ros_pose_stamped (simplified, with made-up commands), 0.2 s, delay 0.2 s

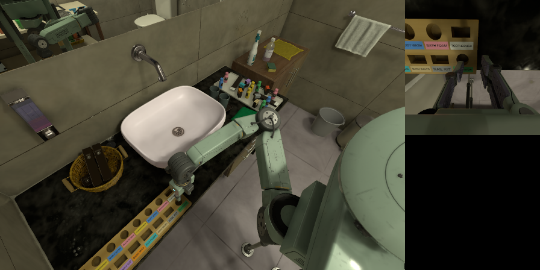R 575 63 81, 0 0 -100, -8 -100 0, 36. Base. Camera 377 284 864, 32 -53 -78, -80 -59 7
pose: {position: {x: 0.5745, y: 0.0632, z: 0.0809}, orientation: {x: 0.999, y: -0.042, z: 0.001, w: 0.000}}
gripper: {position: 0.0364}
base: {forward: 0.0000, left: 0.0000, turn_left: 0.000}

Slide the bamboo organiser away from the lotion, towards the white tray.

pose: {position: {x: 0.5748, y: 0.0634, z: 0.0462}, orientation: {x: 0.999, y: -0.042, z: 0.001, w: 0.000}}
base: {forward: -0.0001, left: -0.0002, turn_left: 0.000}
